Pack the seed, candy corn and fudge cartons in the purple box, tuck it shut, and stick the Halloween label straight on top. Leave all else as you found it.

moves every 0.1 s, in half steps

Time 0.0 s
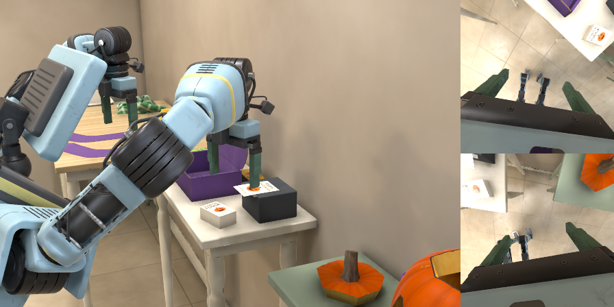C517 R499595506499600500568500427110e468559439 L425584580499600499569500428110e362565603

hold
R500496500 L500496500
R498486499e496484498 L498486499e497486497
R498472499e493468497 L497472497e494470493
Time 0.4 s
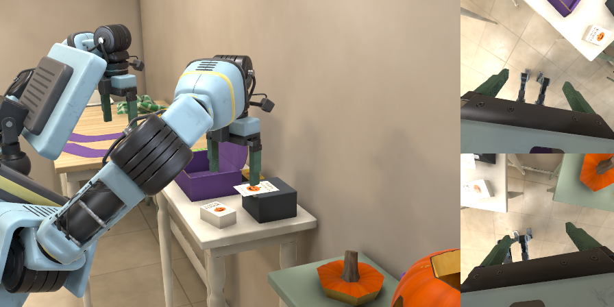C517 R499592506499600500568500427110e467558439 L425581580499600499569500428110e361563603

R496460498e490454498 L497462497501500498500e493460491
R498454499501500498500e489452500 L498454499e496456490
R500446500e488448502 L500446500e498452484
R500448500e490450504 L500448500e500454485
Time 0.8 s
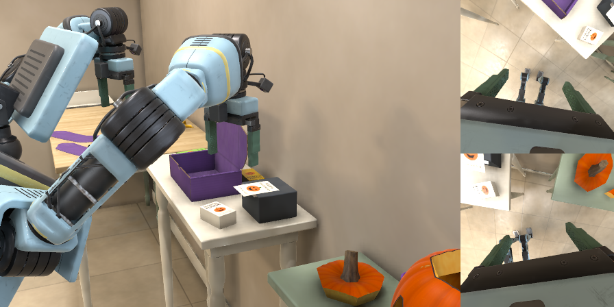C517 R498583505500600501568500427110e465548439 L425572580500600500569500428110e360554600

R501458498e492456503 L500458500e498460490
R502462501e495458502 L502462501e498462490
R500464500e495458502 L502464501e497460492
R500462500e495458502 L500460500e497458492
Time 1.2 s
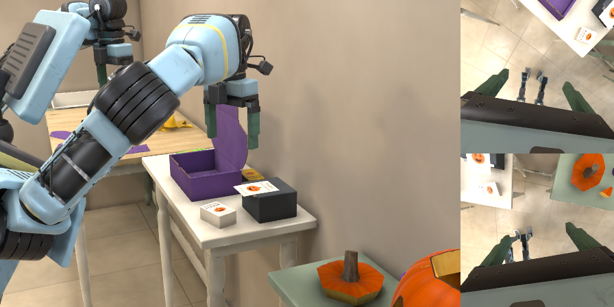C517 R498573505500600500568500427110e463538439 L425562580500600500569500428110e360545598

R500458500e495458502 L500458500e498458490
R502458501e494458504 L500458500e498458488
R500462500e495460502 L502462501e498462490
R500462500e497462503 L502462501e499462491
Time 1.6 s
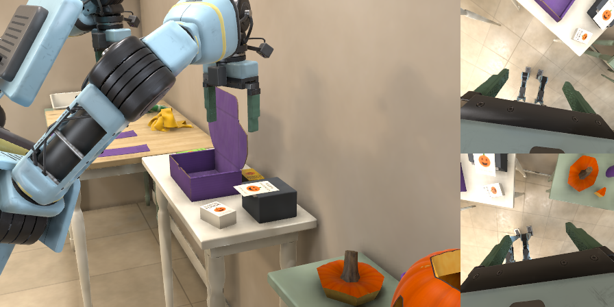C517 R498564505500600500568500427110e462529440 L425553580500600500569500428110e359536596

R501462503e497462503 L500462500e499460493
R502460501e497460503 L500460500e497460492
R500462500e497460503 L500460500e498458490
R500462500e497462503 L502462501e499460491
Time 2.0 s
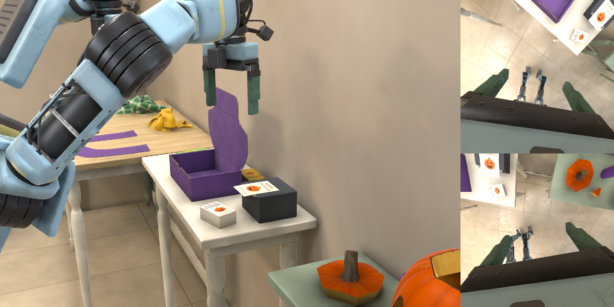C517 R498556505500600500568500427110e461521441 L425545580500600500569500428110e359528594

R502462501e498462504 L502464501e499462493
R502466501499500502500e498462504 L501468503e498462495
R499476502e500466500 L501476503e498466499
R501490503e502482501 L501488503499500502500e500482500
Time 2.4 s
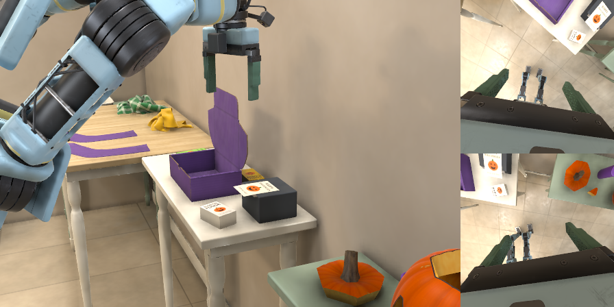C517 R499550506499600500568500427110e461513441 L425539580500600500569500428110e358520593

hold
hold
hold
hold
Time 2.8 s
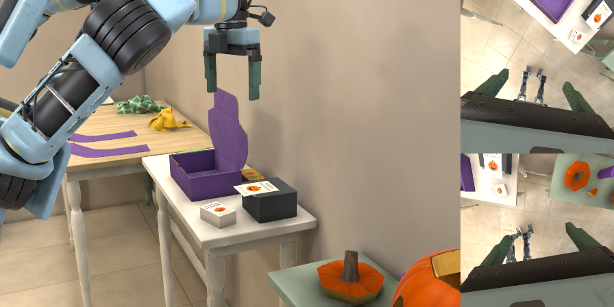C517 R499550506499600500568500427110e461513442 L425539581499600499569500428110e359519593

hold
B500501499
B502503498
B504507496
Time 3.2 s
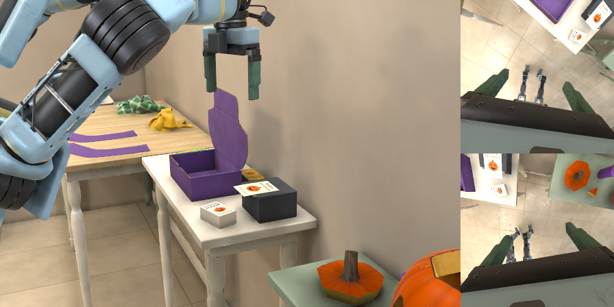C517 R499550506499600500568501427110e461513442 L425539581499600499569500427110e359519594

B507511494
B509515491
B511518489
B512521486
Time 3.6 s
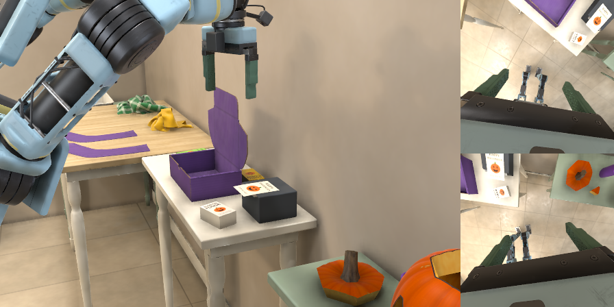C517 R498550509499600500566501425110e459513446 L426539586499600499567500426110e360519600

B514524485
B516527483
B518530481
B519532480
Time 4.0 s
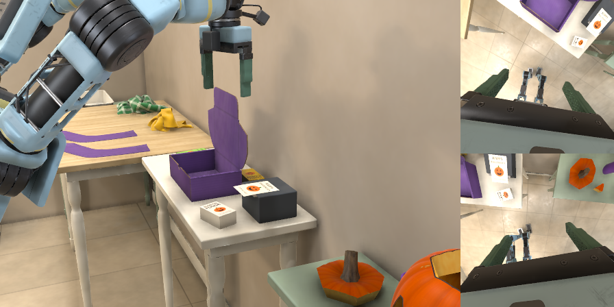C517 R496550515499600500562501421110e454513453 L429539595499600499563500422110e363519612

B520534479
B521536478
B522537477
B523538476
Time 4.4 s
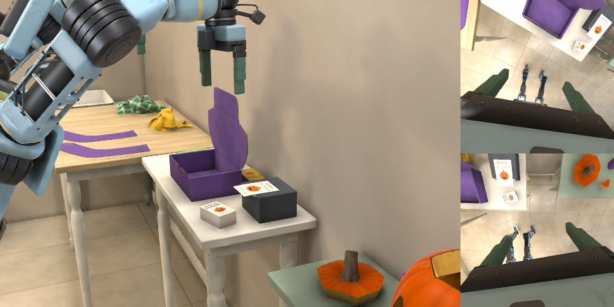C517 R494550522500600500557500418110e447513463 L432539607499600499557500418110e368519628

B523538476
B524539476
B524539476
B523538476
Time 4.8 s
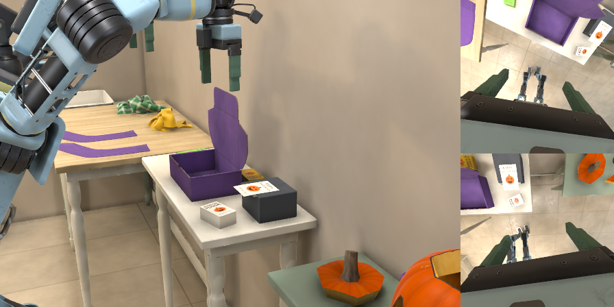C517 R492550531500600500550500414110e442513475 L437539620499600499551500414110e374519645

B522537476
B522536477
B521535478
B519533479
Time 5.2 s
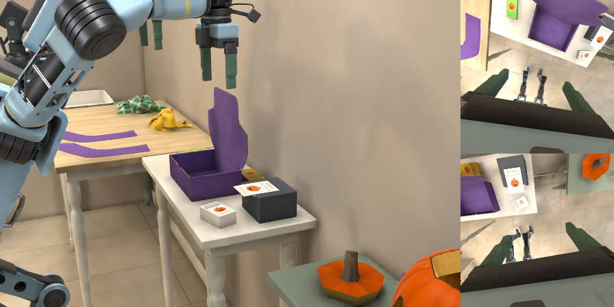C517 R491550538500600500544500410110e437513486 L442539631499600500545500411110e381519660

B518531481
B517528483
B515525484
B513522486
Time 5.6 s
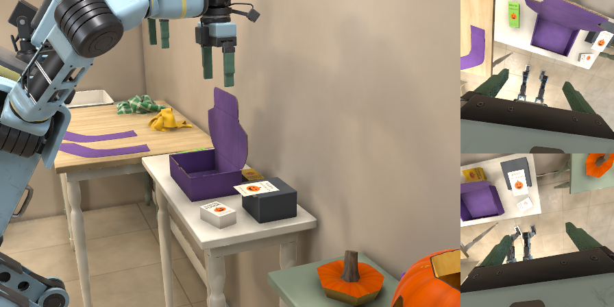C517 R491550544500600500540500408110e434513495 L447539639499600499541500409110e388519672

B511519488
B510516490
B508513492
B505509494
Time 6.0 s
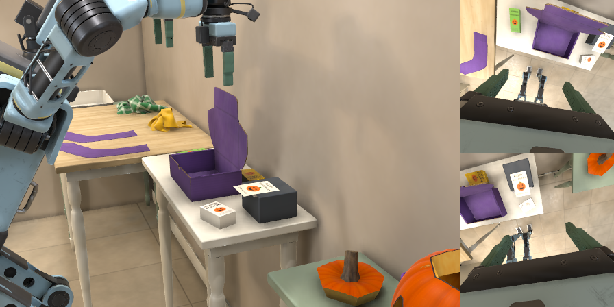C517 R491550547500600500537500407110e433513500 L450539644499600499538500408110e392519679

B502505497
hold
hold
hold
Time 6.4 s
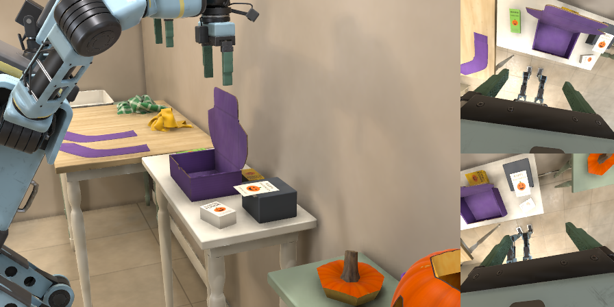C517 R491550547500600500537500407110e432513501 L449539644499600500538500407110e392519680

hold
hold
hold
hold
R498514488495502502500 L502508505493496501500
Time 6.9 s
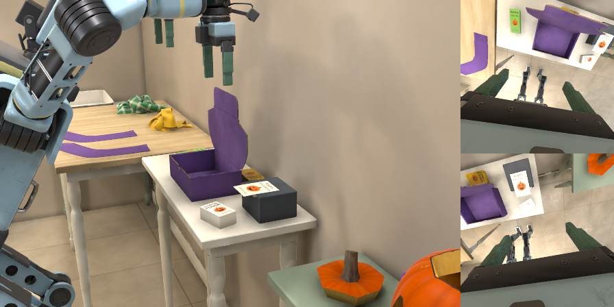C517 R491550547499600500537500407110e432513501 L450539644499600499538500407110e392519680

R496530474487506505497 L503518512484490502500
R490556452477512508500 L505534524471480503500
R485574428467516512497 L507546534459472504500
R474584402461516514500 L507556540445460507500
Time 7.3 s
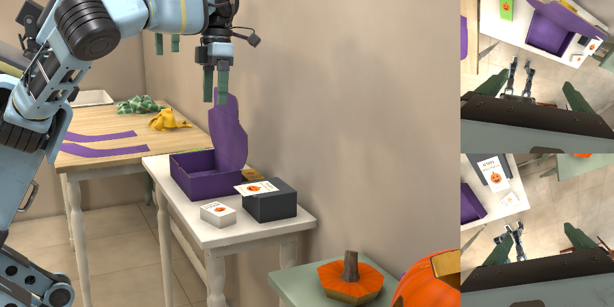C517 R488563535491598481529484406104e432514498 L451547649498597475553480418110e391526691

R466584386461516514496 L506558537434450511497
R455570375469514513500 L506550533430442516500e450588603
R451550370479512508495 L506540526429440518500e445584590
R452526378494506500500 L508528523435444520500e441572573
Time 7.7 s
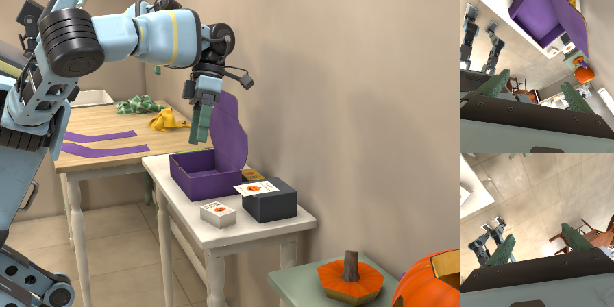C517 R478577509481591464522468408095e428520485 L452558656508573432583458465107e382544713

R458510389508502492500 L510520522444450520500e446562555
R469500413515498489496 L509512519454458517497
R486498446516494487500 L509508515466470514500
R500494474517492485500 L508504512476480510500
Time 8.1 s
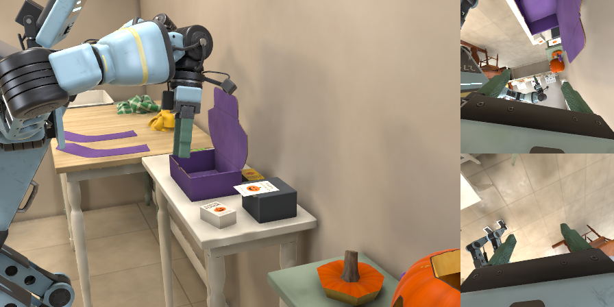C517 R472577493491596474522476405091e416535466 L454560659522552417593463502104e372555722

R505492483517492485500 L508504512481482509500
R503492482516494487500 L506502511481482509500
R504492480516494487500 L507502509482482507500
R504492480517492485500 L507504509482482507500
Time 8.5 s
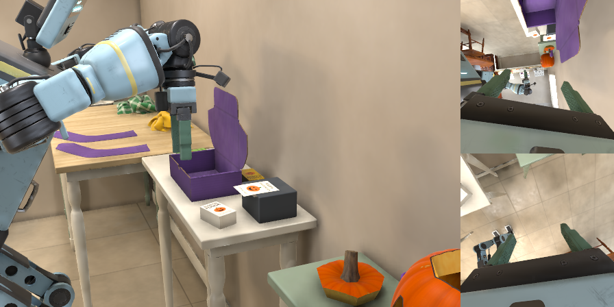C517 R473576490502599486525486404091e412547459 L456560662530542414594471519104e368559725

R505494483517492485495e491558481 L507504509481482509500
R511494489517490485500e486532487 L508504512481484509500
R515494491516490483500e475512487 L508502512482484507500
R518496494516490483500e464494487 L509502515482482507500
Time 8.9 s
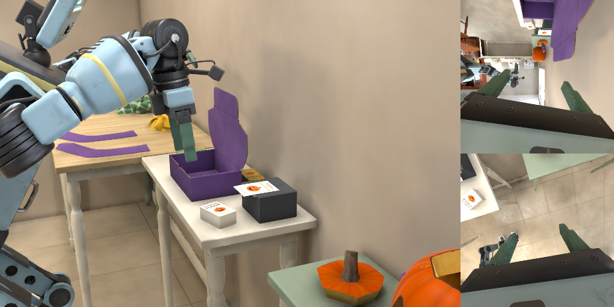C517 R476575488514599499531495405086e409556455 L458561664539532414592481535104e364563727

R517494492516490483500e456474490 L508502512481482509500
R517494492518488484500e456474492 L508504512483482510500
R516490494518488484500e459480494 L510504513483484508500
R533496499522482474496e465496491 L515504521473474512497
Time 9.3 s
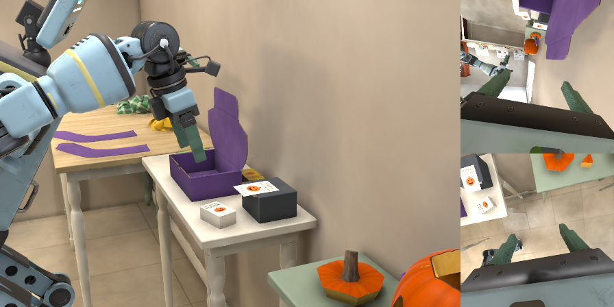C517 R480573486526596514540502408085e400551454 L460562667549524416587493549104e360565728

R565506510534464460500e476518490 L526510537455456524500
R593520531537450453497 L534516549443442532500
R605538560528446460500 L538524555440438533500
R598550583517450470500 L538528555443438532500
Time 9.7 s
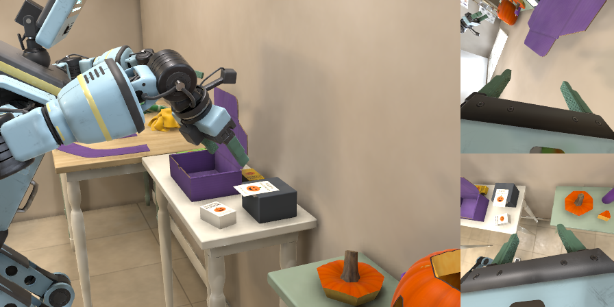C517 R499579495541579546570505429079e402558453 L467566677577508437557536574101e351568731

R580552593506456481500 L534530549449444528500
R561550591499462487496 L527528540455448524497
R551550600495464491500 L524528536457448525500
R545550610492462494500 L523530538457446525500e516432487
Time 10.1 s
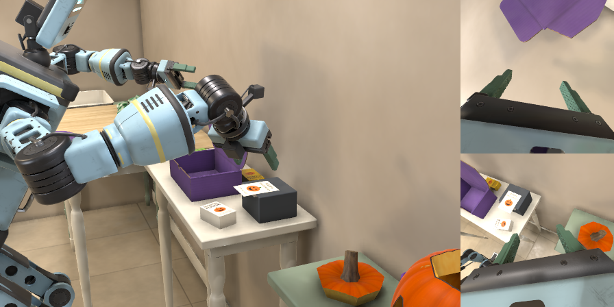C517 R512590516532576557588498453075e422570460 L472572685594509468517569570098e349558731

R537552622486462496500 L523534538457444525500e529448484
R530552630484460497497 L520540535456440527496e541456480
R519552634479460498500 L517536531453436524500e551464478
R510548635477458499500 L513536525449434522500
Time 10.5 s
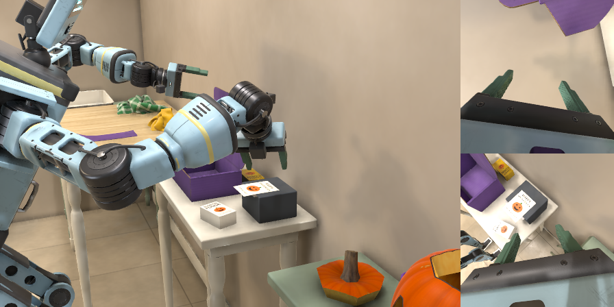C517 R518601544516583554598492482072e442580477 L476580693597523507476588540094e357549727

R503548636471458496500e575510606 L507540525446432520500
R499546636467456495497 L502544525443430522497
R492536627466456492500 L497548523440428518500
R487530614465460491500 L490554519438428517500e559496469
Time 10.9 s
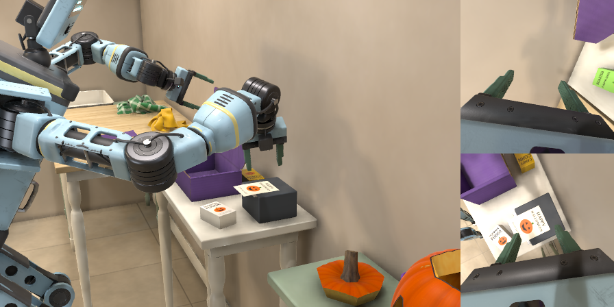C517 R517609572505593536598489517069e457582501 L476590698579547539456588483091e370547721

R487520588469468491500 L482558516439428515500
R491512557479478493500 L478560510439428515500
R495506528491488496500 L474566504439430515500
R498504510 L471566496439430515496e532526485
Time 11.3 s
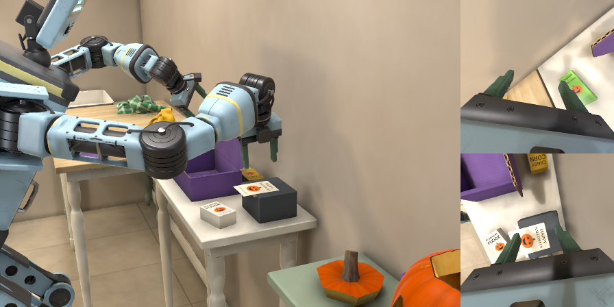C517 R516612582504597524594488532069e462580515 L471604700548575546472562427091e380550716

L469564491441428516500e530524485
L470562483443428517500e530532486
R500498500 L473558478443428517500e524536490
L477552473445430518500e521534492
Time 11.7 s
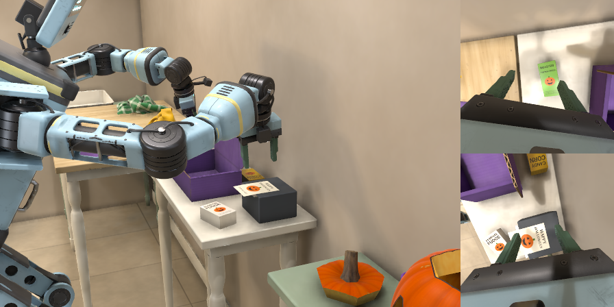C517 R516611583504597524594488532069e461580515 L465616696516595526514524404087e386556713

L481544473452436516500e517532492
L488532473460448513497
L493518480469462511497
L497514488482476507500
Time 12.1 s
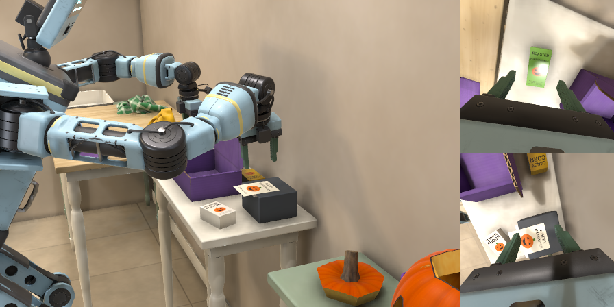C517 R516611583504597524594488532069e461580515 L462622691501600502546502411084e388563712

L499508493490488502500
hold
L500500500
hold
hold
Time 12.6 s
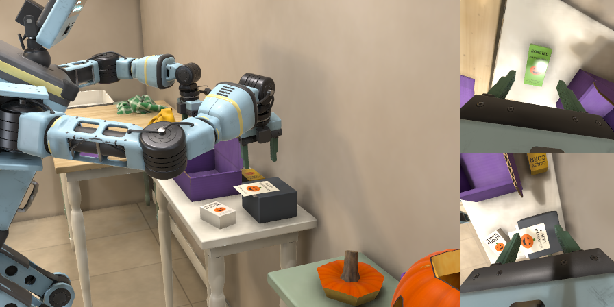C517 R516612583504597524594488532069e461580515 L462623691500600500549500413084e388564712

L500522500
L497546501500498500500
L497568501
L499574502e503530499
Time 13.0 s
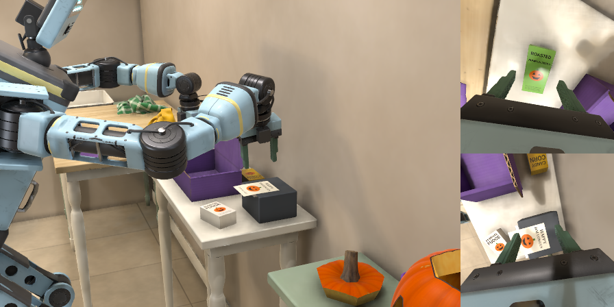C517 R516612583504597524594488532069e461580515 L462634691500600500550500414084e389568712

L500568500
L500550500
L500526500
hold
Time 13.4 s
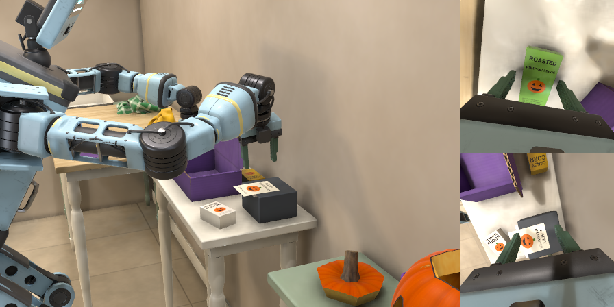C517 R516612583504597524594488532069e462580515 L462643691500600500550500414084e389573711

hold
L500500500500500500462
hold
hold
hold
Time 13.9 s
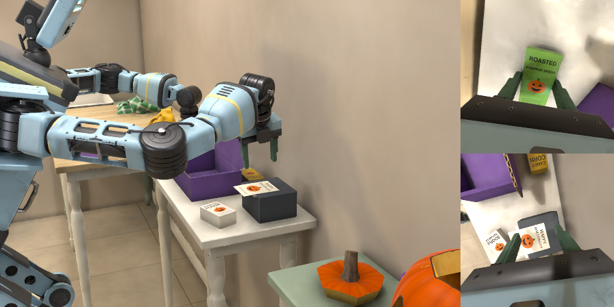C517 R516612583504597524594488532069e462580515 L462643691500600500550500414056e389573711

hold
hold
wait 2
L500482500500500500490
L500462500
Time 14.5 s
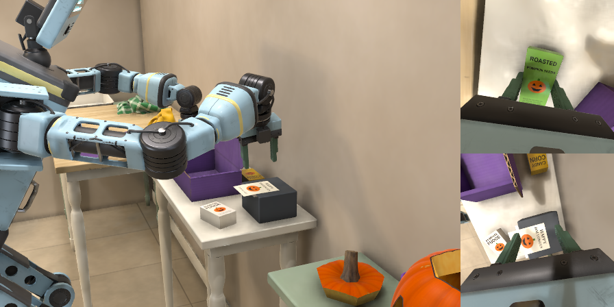C517 R516612583504597524594488532069e462580515 L462642691500600500550500413053e389572712

L500434500
L499418497e497456501
L494410489
L489420474500504500500
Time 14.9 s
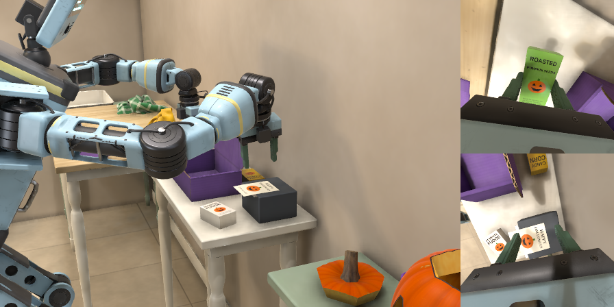C517 R516611583504597524594488532069e461580515 L461625690500600500550500414053e388564712

R500502500498500499500 L487450444500508500500
L489478417499510502500
L502496403501512503500e533494468
L517500403500512500500e545494456
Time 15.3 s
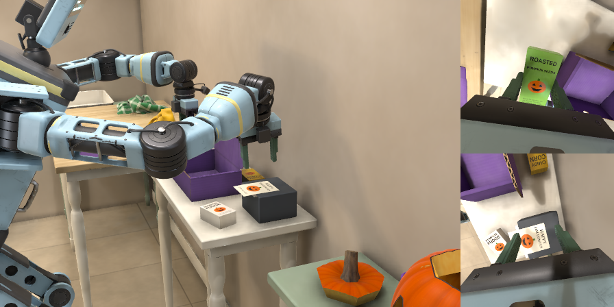C517 R516612583505597523594488532069e462580516 L460619675500600500544500410053e391561709

L528502403500510500500e549496447
L535504406498508499500e552502439
L539508412500508500500e550504434
L538506421500508500500e545506434
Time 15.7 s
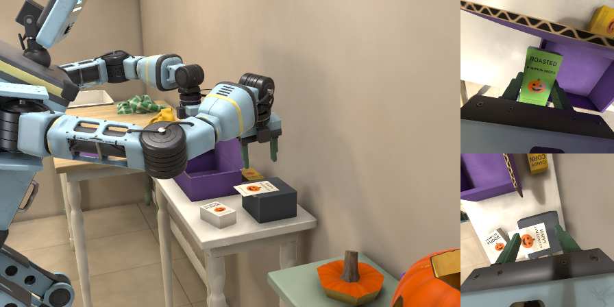C517 R516612583505597523594488532069e462580516 L467620655500600500538500407053e402561696

L530506439e533506447
L520504458e523504462
L510500481
hold
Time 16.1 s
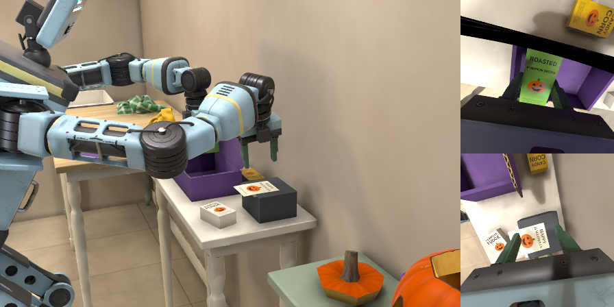C517 R516611583505597523594488532069e462580516 L471620645500600500536500407053e408562687

L499502502500502500500
hold
hold
L503514503
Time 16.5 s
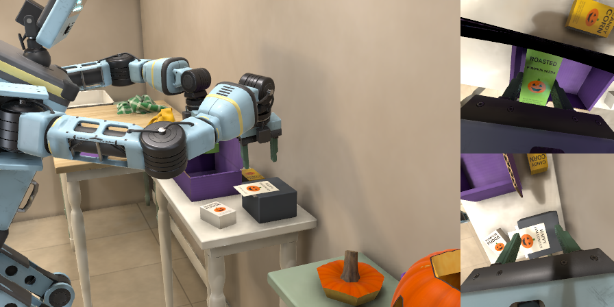C517 R516612583505597523594488532069e462580516 L471621645500600500535500406053e407562687

L504530506
L502550505500502500500
L499560502
L498564499
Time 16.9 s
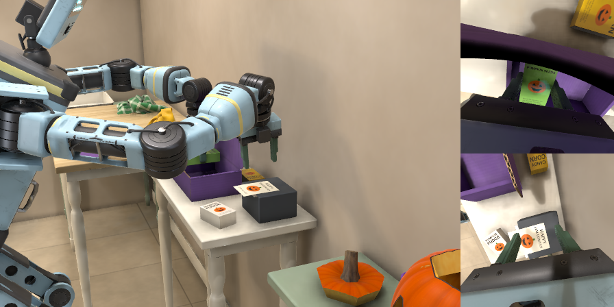C517 R516612583505597523594488532069e462580516 L472630646499600500534500406053e408568687

L498562499e501524498
L498550499e501522498
L498534499501500498510e500516500
L498520499
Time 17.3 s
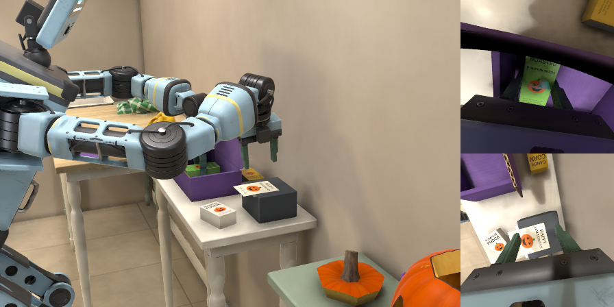C517 R516612583505597523594488532069e462580516 L471641646500600500534500406055e408573687

L500508500
hold
hold
hold
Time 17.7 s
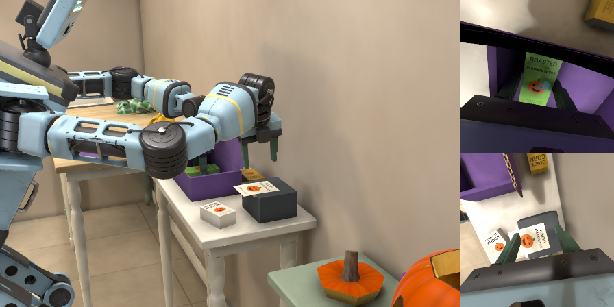C517 R516612583505597523594488532069e462580516 L471642646500600500534500406063e408573687

L500476500
L500452500
L499422502
L498406506500502500497
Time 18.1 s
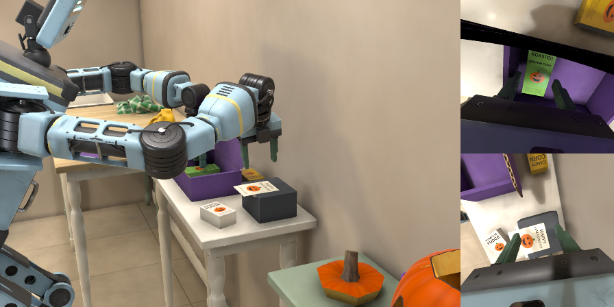C517 R516612583505597523594488532069e462580516 L471630646501600500534500406063e408569688

L495396522498514499500e485444520
L492402540497528497500e475444533
L492408555498542495496
L492414560498550495492
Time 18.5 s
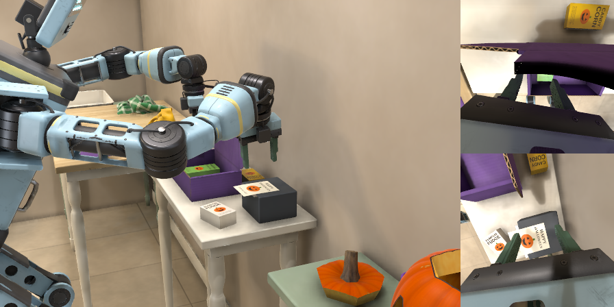C517 R516612583505597523594488532069e461580516 L470609655504600498511498401052e403558694

L497422553496554494500
L503430545496556494497
L507442535496558494500
L510452533497558492500
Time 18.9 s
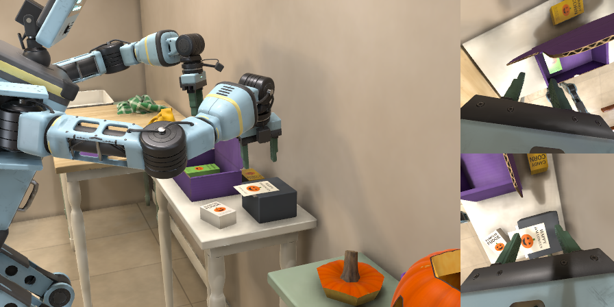C517 R516612583505597523594488532069e461580516 L471595664507599492469495405049e398553699

L514460530497558492500e495488502
L515466526499558493495e500488496
L518474525499558493500e503494493
L520480524497558492500e507496490
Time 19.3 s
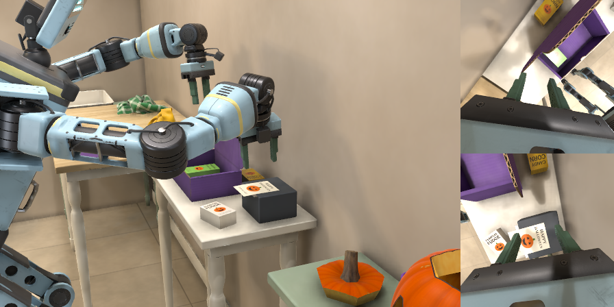C517 R516611583505597523594488532069e462580516 L474588670508599487432496427044e398551699

L522488525497558492500
L522492525497556492496
L522496525496552494500
L520500519498544495500
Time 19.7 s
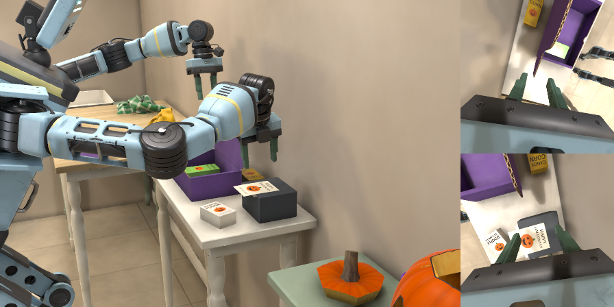C517 R516612583505597523594488532069e462580516 L479587675506598481409498459040e401552695

L511502511500526496500
hold
hold
hold
hold
